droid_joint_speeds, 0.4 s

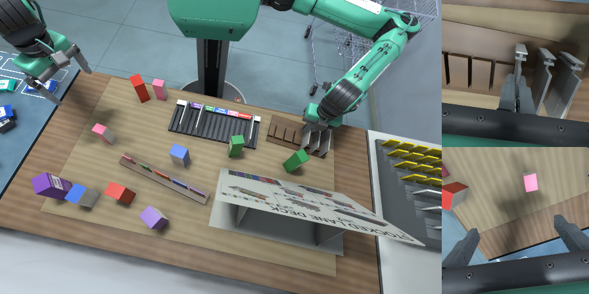R joints 113 65 -93 108 -75 103 -23, 515 -364 253, -1 0 -100, 92 -38 -1, 110. L joints 80 70 -82 114 86 -90 28, 506 381 71, 0 0 -100, 27 96 0, 3. Torso joints 592. Base. Camera 876 19 728, -39 5 -92, -3 100 7

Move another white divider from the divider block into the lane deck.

[0.00, 0.00, 0.00, 0.00, 0.00, 0.00, 0.00, 0.00, 0.04, 0.00, 0.04, 0.00, 0.04, -0.07, 0.01, 1.00, 0.000, 0.000, 0.000, 0.000]
